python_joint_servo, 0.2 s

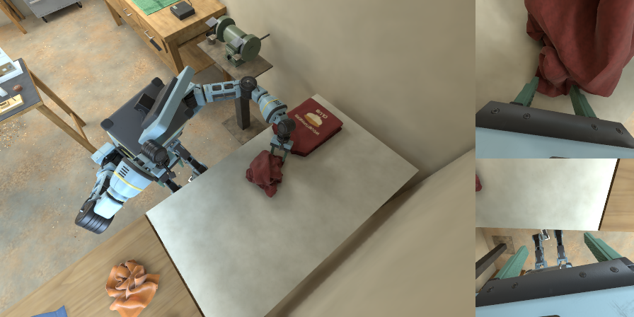R joints 153 37 -81 121 -53 100 -90, 342 -130 278, 0 0 -100, 0 -100 0, 110. L joints 124 51 -98 72 111 -74 -63, 618 340 40, 6 -35 -94, -99 -17 0, 62. Torso joints 333. Base. Camera 897 -256 1215, -34 34 -88, 79 61 -7
right.servo_j([2.679, 0.648, -1.405, 2.118, -0.930, 1.741, -1.577])
right.gripper.move(0.110)
left.servo_j([2.157, 0.891, -1.715, 1.256, 1.946, -1.285, -1.102])
left.gripper.move(0.062)
torso.move(0.333)
base.move(0.000, 0.000, 0.000)

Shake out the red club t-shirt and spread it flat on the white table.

left.servo_j([2.148, 0.889, -1.714, 1.260, 1.942, -1.274, -1.099])
